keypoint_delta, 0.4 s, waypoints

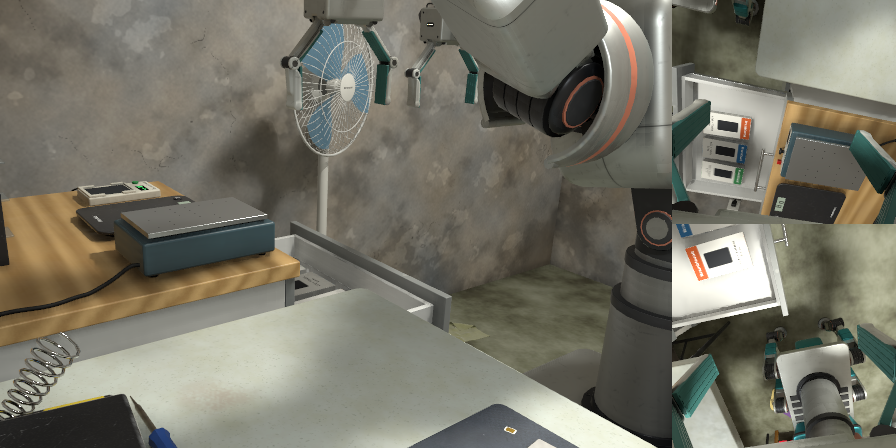R 213 146 1247, 0 100 0, 81 0 58, 144. L 10 115 923, 0 100 0, -81 0 -59, 144. Camera 611, 1 30 95, 100 -3 0

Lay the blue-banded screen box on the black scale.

R522501500 L499516506506510528505490512
